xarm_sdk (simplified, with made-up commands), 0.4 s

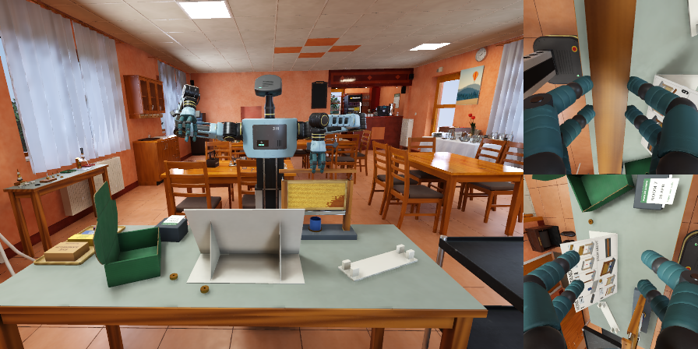R 422 -377 488, 44 0 -90, -90 1 -44, 63, tips 19 -40 131, 19 39 131, -19 39 131, -19 -39 131. L 441 217 329, 0 -1 -100, 100 0 0, 31, tips 18 23 130, 19 -25 131, -19 -24 131, -19 23 130. Base. Camera 1590 10 590, -97 -4 -24, -4 100 -2
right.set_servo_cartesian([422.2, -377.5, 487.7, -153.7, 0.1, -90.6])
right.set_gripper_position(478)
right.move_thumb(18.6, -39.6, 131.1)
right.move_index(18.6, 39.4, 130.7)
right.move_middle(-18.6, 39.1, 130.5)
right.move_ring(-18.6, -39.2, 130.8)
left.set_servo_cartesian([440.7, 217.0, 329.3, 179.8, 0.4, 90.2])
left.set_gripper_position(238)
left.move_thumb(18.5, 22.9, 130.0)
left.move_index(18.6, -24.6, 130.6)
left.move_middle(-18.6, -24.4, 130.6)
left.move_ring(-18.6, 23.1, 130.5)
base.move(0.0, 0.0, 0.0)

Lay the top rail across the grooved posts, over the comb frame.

right.set_servo_cartesian([422.5, -377.5, 487.6, -153.7, 0.1, -90.6])
right.set_gripper_position(476)
right.move_thumb(18.6, -39.4, 131.1)
right.move_index(18.6, 40.1, 130.6)
right.move_middle(-18.6, 40.2, 130.5)
right.move_ring(-18.6, -40.4, 130.7)
left.set_servo_cartesian([434.2, 217.3, 323.8, 180.4, 0.5, 90.3])
left.set_gripper_position(125)
left.move_thumb(18.5, 0.8, 121.0)
left.move_index(18.6, 11.1, 113.2)
left.move_middle(-18.6, 12.5, 111.7)
left.move_ring(-18.6, -10.9, 114.5)
base.move(0.1, 0.0, 0.0)
